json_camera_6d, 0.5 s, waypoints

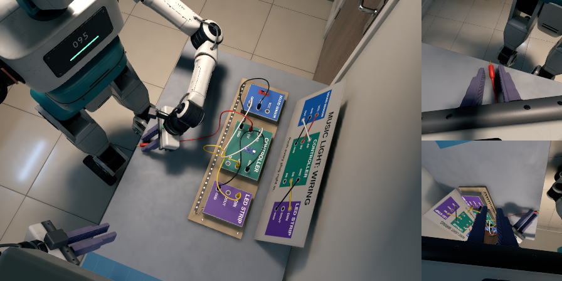R -252 224 812, 56 -4 82, -69 -57 45, 20. L -216 10 1118, -62 32 71, -9 -93 35, 30. Camera 1071, 2 -35 -94
{"right": {"position": [-0.252, 0.224, 0.812], "rotation": [-0.448, 0.823, 0.349, -0.693, -0.566, 0.446], "gripper": 0.020}, "left": {"position": [-0.216, 0.010, 1.118], "rotation": [-0.780, -0.152, -0.607, -0.088, -0.934, 0.347], "gripper": 0.030}}

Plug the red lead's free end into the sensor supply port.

{"right": {"position": [-0.252, 0.225, 0.812], "rotation": [-0.446, 0.820, 0.358, -0.696, -0.570, 0.438], "gripper": 0.020}, "left": {"position": [-0.216, 0.011, 1.120], "rotation": [-0.786, -0.140, -0.602, -0.098, -0.934, 0.345], "gripper": 0.000}}
